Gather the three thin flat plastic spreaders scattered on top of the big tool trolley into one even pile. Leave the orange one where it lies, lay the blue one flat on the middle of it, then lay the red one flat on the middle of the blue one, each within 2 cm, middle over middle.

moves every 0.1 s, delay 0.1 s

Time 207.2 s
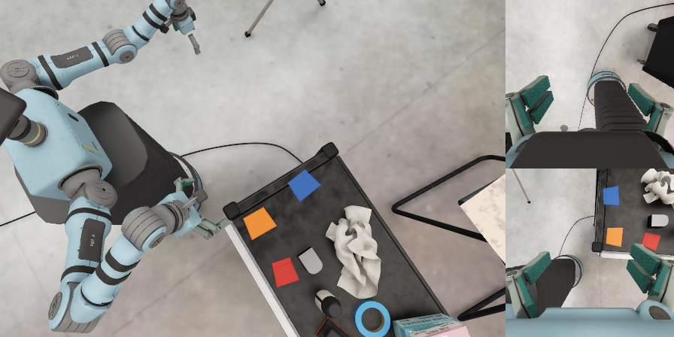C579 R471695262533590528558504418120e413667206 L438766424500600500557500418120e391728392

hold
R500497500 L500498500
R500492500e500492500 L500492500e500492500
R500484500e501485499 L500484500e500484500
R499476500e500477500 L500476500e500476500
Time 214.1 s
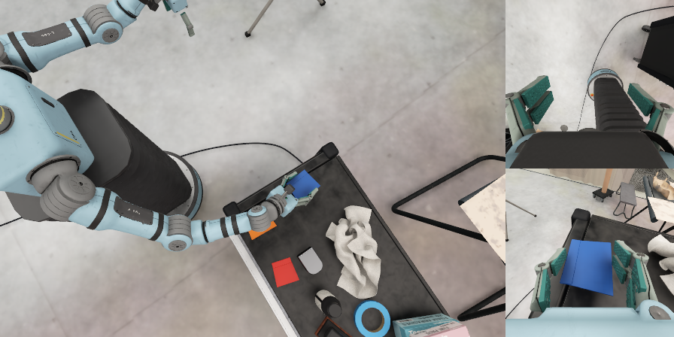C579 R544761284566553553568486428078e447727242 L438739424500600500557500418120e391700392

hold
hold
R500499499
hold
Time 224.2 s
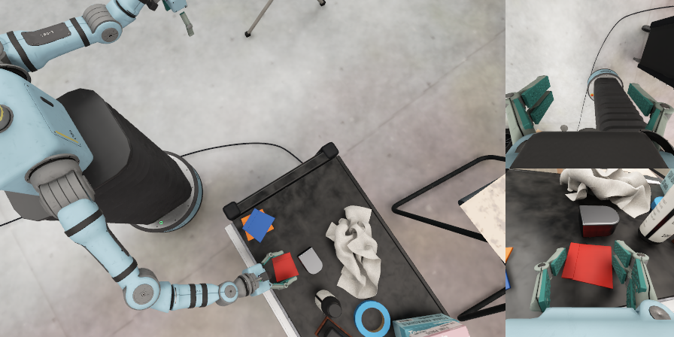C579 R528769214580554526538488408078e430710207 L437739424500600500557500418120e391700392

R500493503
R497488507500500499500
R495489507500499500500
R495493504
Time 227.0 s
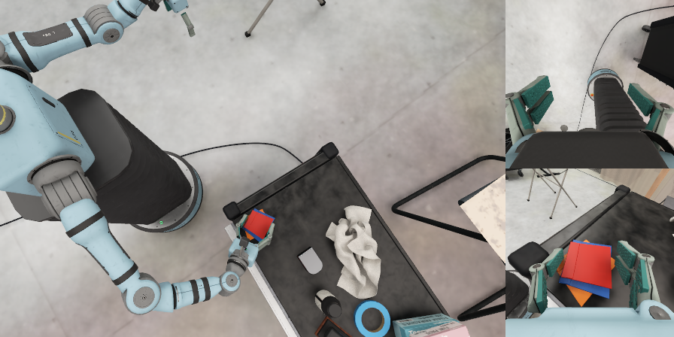C579 R505767250539554575592486463090e430707206 L438739424500600500557500418120e391700392

hold
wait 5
R500494498500500500504
R501489495500501500500
R504486488500502501500
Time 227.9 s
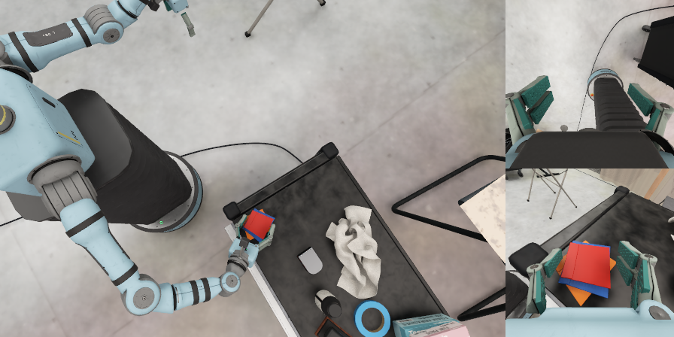C579 R505765249539554575591486462094e431703205 L438739424500600500557500418120e391700392

R508485481500503500500
R513485472500505500500
R516485464500506500500
R517486460500507500500
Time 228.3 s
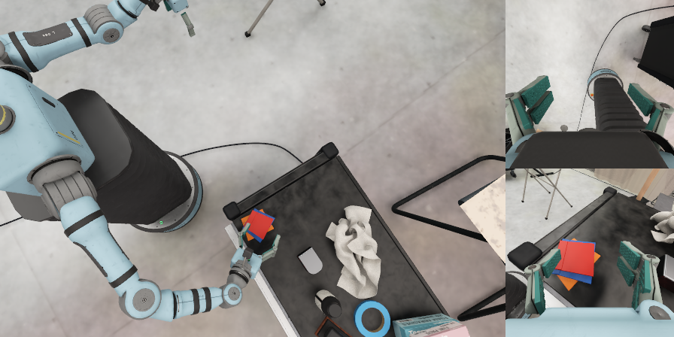C579 R510758238543554572589487456094e433698204 L438739424500600500557500418120e391700392

R517487460500508499500
R516489464500507499500
R513491471500506500500
R508496484
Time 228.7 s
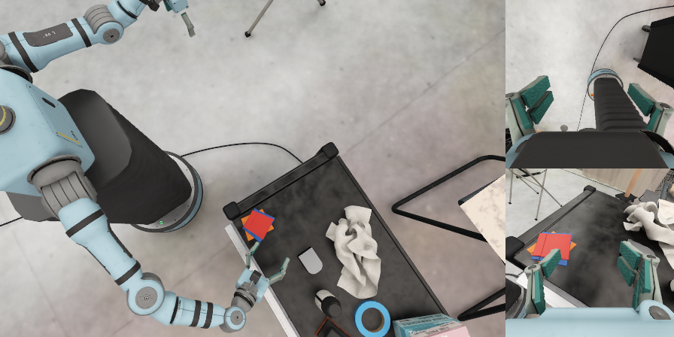C579 R516753223550554568585486449094e436702208 L438739424500600500557500418120e391700392

hold
R501501499
hold
hold
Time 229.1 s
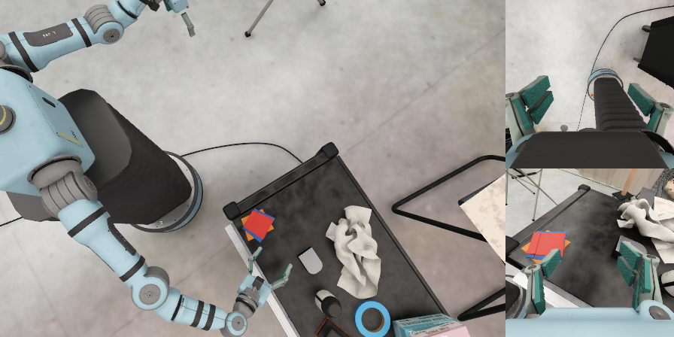C579 R517753221551554567584487448094e437703209 L438739424500600500557500418120e391700392

hold
hold
hold
hold
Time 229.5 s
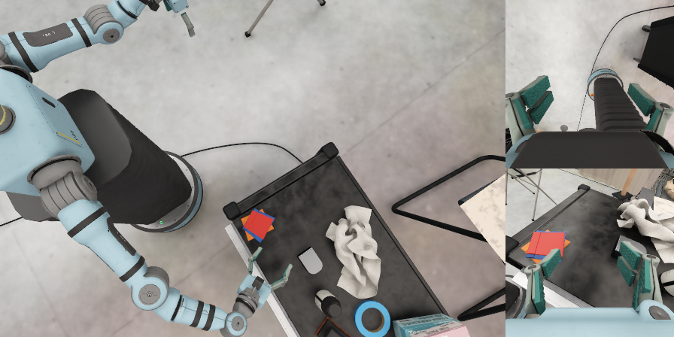C579 R517753221551554567584487448094e437703209 L438739424500600500557500418120e391700392

hold
hold
hold
hold
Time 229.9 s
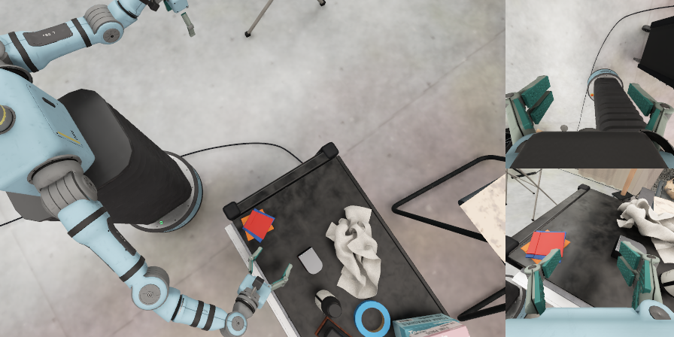C579 R517753221551554567584486448094e437704209 L438739424500600500557500418120e391700392

done
